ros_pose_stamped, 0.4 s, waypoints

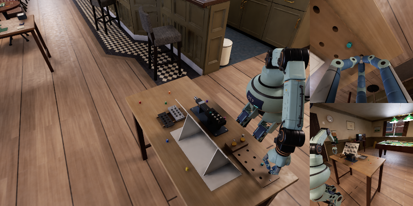R 390 461 48, 1 0 -100, -38 93 0, 7, tips 0 -12 146, 10 6 146, -10 6 147. Base. Camera 1058 739 1003, -24 -70 -67, -92 39 -8
pose: {position: {x: 0.3897, y: 0.4610, z: 0.0478}, orientation: {x: -0.192, y: 0.981, z: -0.001, w: 0.003}}
gripper: {position: 0.0069}
thumb: {thumb_x: 0.0000, thumb_y: -0.0115, thumb_z: 0.1462}
index: {index_x: 0.0099, index_y: 0.0056, index_z: 0.1465}
middle: {middle_x: -0.0098, middle_y: 0.0060, middle_z: 0.1467}
base: {forward: 0.0000, left: 0.0000, turn_left: 0.000}

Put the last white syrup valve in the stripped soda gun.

pose: {position: {x: 0.3972, y: 0.3959, z: 0.0844}, orientation: {x: -0.167, y: 0.986, z: 0.000, w: 0.005}}
gripper: {position: 0.0000}
thumb: {thumb_x: 0.0000, thumb_y: -0.0032, thumb_z: 0.1419}
index: {index_x: -0.0005, index_y: -0.0008, index_z: 0.1406}
middle: {middle_x: 0.0012, middle_y: -0.0005, middle_z: 0.1407}
